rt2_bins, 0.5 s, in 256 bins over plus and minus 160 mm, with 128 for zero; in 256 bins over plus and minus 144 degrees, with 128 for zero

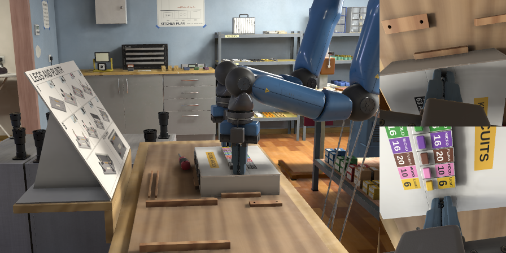R 472 -14 82, 0 -1 -100, 100 7 0, 6. L 473 247 80, 0 0 -100, 95 -33 0, 7. Base. Camera 645 1302 414, -4 -98 -20, -100 5 -1

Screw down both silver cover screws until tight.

0 128 128 128 128 128 72 255 128 128 128 128 128 72 255 128 128 128
